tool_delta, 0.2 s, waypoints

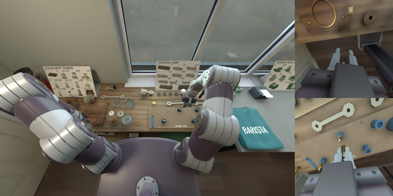R 303 678 415, -1 100 0, 99 1 -16, 11. L -414 666 235, 1 100 0, 94 -1 -33, 26. Base. Head 0 54. Camera 816, 0 81 58, 100 0 0

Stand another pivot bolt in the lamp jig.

R514551501499500503489 L500500500
